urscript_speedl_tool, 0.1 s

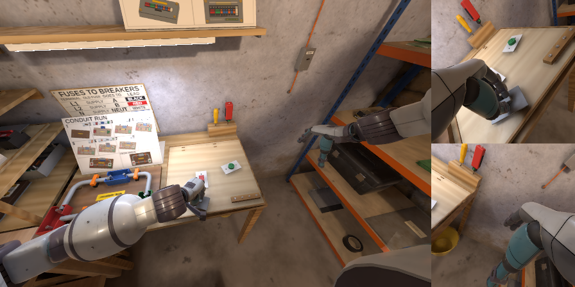R 416 465 422, 0 100 0, -14 0 99, 119, tips 21 -14 152, 30 130 154, 6 130 155. L -81 629 276, 0 100 0, -26 0 -97, 6, tips 21 -47 153, 33 -74 154, 9 -74 154. Base. Head -8 45. Camera 1528, 0 71 71, 100 0 0

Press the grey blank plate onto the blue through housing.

speedl(in_tool([0.000, 0.000, 0.000, 0.00, 0.00, 0.00]), a=5) # right
rq_move(0) # right
set_thumb([0.000, 0.000, 0.000]) # right
set_index([0.000, 0.000, 0.000]) # right
set_middle([0.000, 0.000, 0.000]) # right
speedl(in_tool([0.000, 0.000, -0.110, 0.00, 0.00, 0.00]), a=5) # left
rq_move(254) # left
set_thumb([0.000, 0.000, 0.000]) # left
set_index([0.000, 0.000, 0.000]) # left
set_middle([0.000, 0.000, 0.000]) # left
set_base([0.000, 0.000, 0.00])
set_head([0.00, 0.00])
